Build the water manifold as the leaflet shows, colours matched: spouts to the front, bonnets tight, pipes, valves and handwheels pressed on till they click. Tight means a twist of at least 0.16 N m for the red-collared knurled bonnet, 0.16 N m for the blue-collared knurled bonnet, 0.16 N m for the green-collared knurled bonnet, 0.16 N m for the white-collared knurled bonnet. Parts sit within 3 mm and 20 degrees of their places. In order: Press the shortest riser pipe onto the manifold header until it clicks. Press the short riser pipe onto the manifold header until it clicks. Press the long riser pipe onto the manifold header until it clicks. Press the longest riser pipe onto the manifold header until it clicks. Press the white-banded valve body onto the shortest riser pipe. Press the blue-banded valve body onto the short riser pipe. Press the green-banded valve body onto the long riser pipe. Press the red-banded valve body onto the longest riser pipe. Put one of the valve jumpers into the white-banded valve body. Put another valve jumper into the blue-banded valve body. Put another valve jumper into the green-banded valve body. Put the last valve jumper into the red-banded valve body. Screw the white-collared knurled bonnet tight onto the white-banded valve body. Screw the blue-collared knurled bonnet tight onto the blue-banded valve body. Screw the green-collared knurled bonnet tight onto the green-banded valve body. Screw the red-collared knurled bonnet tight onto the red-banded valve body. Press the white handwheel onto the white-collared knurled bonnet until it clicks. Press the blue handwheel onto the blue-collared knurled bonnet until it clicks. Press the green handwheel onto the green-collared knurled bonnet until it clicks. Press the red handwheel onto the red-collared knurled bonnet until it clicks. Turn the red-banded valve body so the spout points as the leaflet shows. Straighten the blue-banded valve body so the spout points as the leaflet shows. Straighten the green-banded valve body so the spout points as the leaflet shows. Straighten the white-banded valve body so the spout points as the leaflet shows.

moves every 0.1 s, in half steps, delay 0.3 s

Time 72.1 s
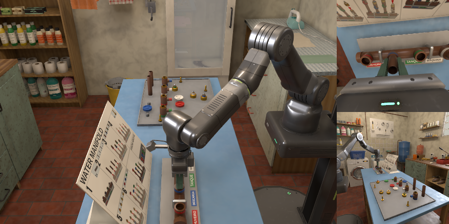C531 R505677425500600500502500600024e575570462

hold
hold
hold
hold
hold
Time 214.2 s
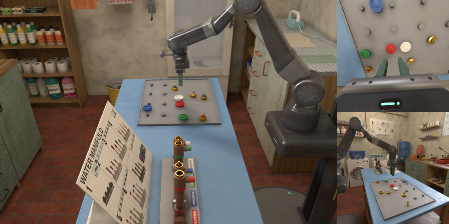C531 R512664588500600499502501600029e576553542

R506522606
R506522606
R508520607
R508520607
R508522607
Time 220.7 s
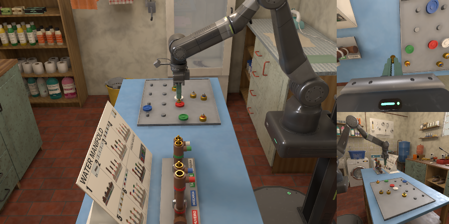C531 R508651525501600500502500600006e586543513

R496474394
R496476394
R496476394
R497476393
R497476393
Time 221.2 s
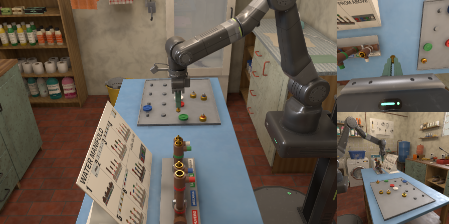C531 R507644496500600500502500600006e588543502

R496476394
R496476394
R496476394
R496476394
R496476394
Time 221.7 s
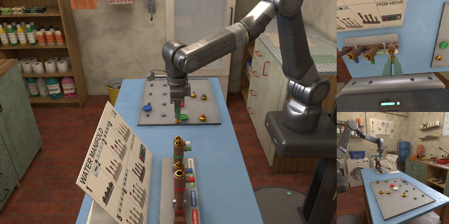C531 R505638467501600500502500600006e588546490

R496476394
R495476396
R495476396
R498478395
R498488395
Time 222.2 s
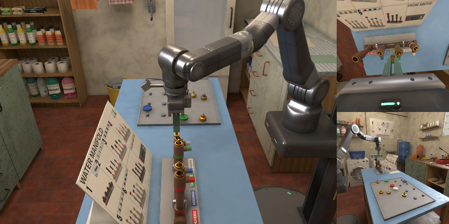C531 R503632438501600500502499600006e585553476

R497502402
R497512429
R498514462
R501508487
hold
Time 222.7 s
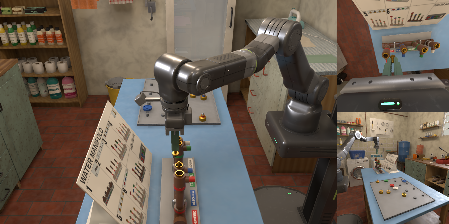C531 R502628412501600500502500600006e579568460

hold
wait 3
R503498503
R504498506
hold
hold
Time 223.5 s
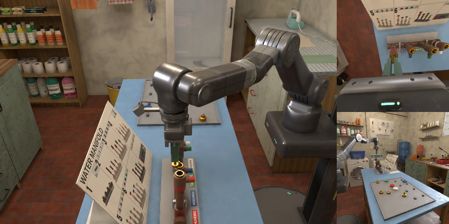C531 R501631404501600500502500600006e578572456

R501498503
hold
R506502502
R518516503
R523526503
R516526502
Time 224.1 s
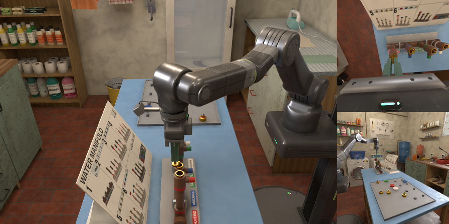C531 R501631404501600500502500600006e578571456

R506524502
R501524503
R501520503
hold
hold
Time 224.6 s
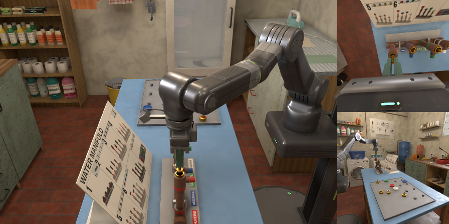C531 R504637404501600500502500600006e580569457

hold
hold
R502506501
R502514501
R502518501
R503516503500500500516
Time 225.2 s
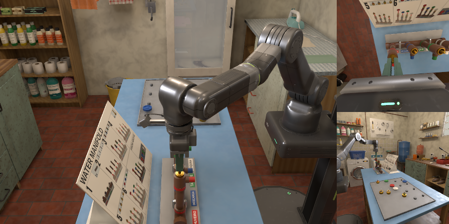C531 R504640404501600500502500600006e580569457

hold
hold
hold
hold
hold
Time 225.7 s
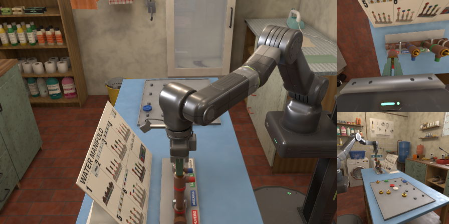C531 R504644404501600500502500600006e580570456

hold
hold
R502478501
R503456503499500502512
R506442518499496502500
R507440535500494500500
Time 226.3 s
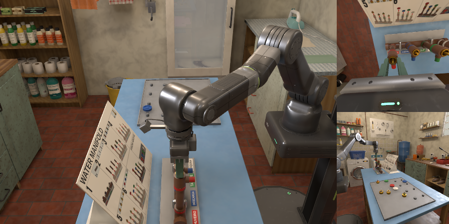C531 R504644404501600500502500600022e579570456

R509460568500492500500
R512486596500490500500
R518506609500490500500
R518518609500490500500
R516524608500492500500
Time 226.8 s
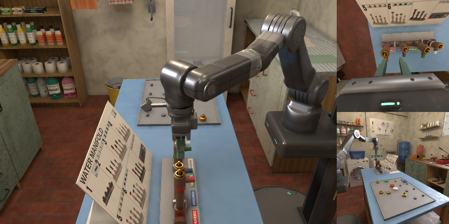C531 R505632415500600500497500600034e583563463

R514524607500492500500
R516524608502490501500
R516522608503490499500
R516522608501490498500
R516524608500490500500
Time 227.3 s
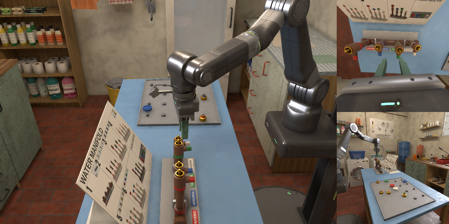C531 R509638444500600499488501599034e589549479

R516524608500490500500
R516522608502490501500
R516524608502492501500
R516524608500492500500
R516524608500490500500
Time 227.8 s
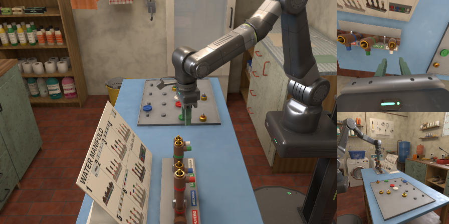C531 R513645472501600499479501598034e592543492

R516524608502490501500
R517524606502490501500
R515524606502490501500
R515524606500490500500
R517524606500490500500
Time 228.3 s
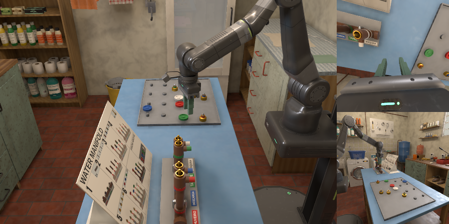C531 R517652502500600500470500595034e593540503

R516526608502492501500
R516524608502492501500
R517524606502490501500
R515524606502490501500
R515524606502490501500
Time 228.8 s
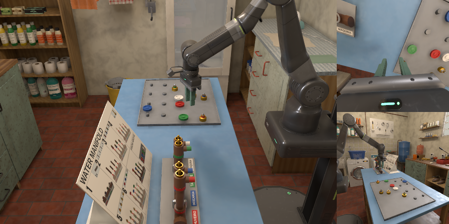C531 R521659530500600499462500592034e591541514

R515524606501490498500
R515524606501490498500
R515526606502492501500
R515524606502492501500
R517524606502490501500
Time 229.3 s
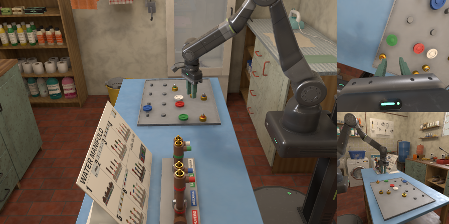C531 R525666559501600499453501588034e586544527

R515524606502490501500
R516524604502490501500
R516526604502490501500
R515528599500492500500
R512524570500494500500
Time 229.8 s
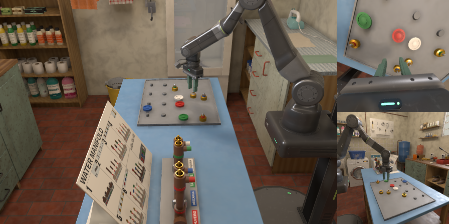C531 R528673588500600500445501584034e581550543

R508518538502496501500
R504508512
hold
R501498498
hold
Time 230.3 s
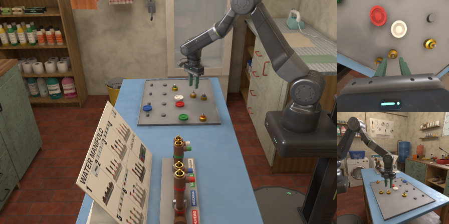C531 R531679608500600500440500580034e578558557

hold
hold
R502498496
R500498494
R500498494
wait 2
R503518499
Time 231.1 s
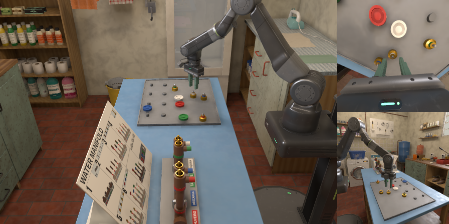C531 R531680607500600500440500580034e578558557

R504536500
R504536500
R503526497
R502520496
R501518498
